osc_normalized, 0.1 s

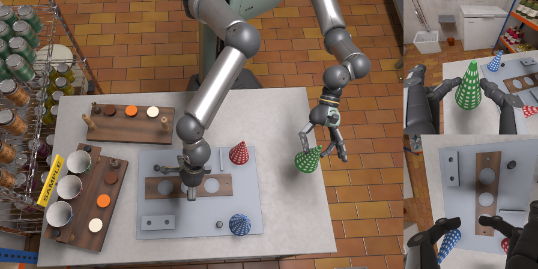R 593 -562 169, 8 -18 -98, -92 38 -14, 30, tips 0 -26 129, 23 103 129, 0 21 131, -23 102 129. L 710 -168 262, 61 -58 -54, -68 -73 1, 32, tips 0 25 145, 23 -87 141, 0 -24 146, -23 -87 140. Base. Camera 849 -660 1255, -34 19 -92, 49 87 1

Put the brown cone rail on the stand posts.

[-0.004, 0.001, -0.046, 0.034, 0.013, -0.005, 0.56, 0.000, -0.016, 0.006, 0.000, 0.006, 0.000, 0.000, 0.006, 0.006, 0.000, 0.000, 0.000, 0.000, 0.000, 0.000, 0.000, 0.000, 0.000, 0.73, 0.000, 0.000, 0.000, 0.000, 0.000, 0.000, 0.000, 0.000, 0.000, 0.000, 0.000, 0.000, 0.000, 0.000, 0.000]
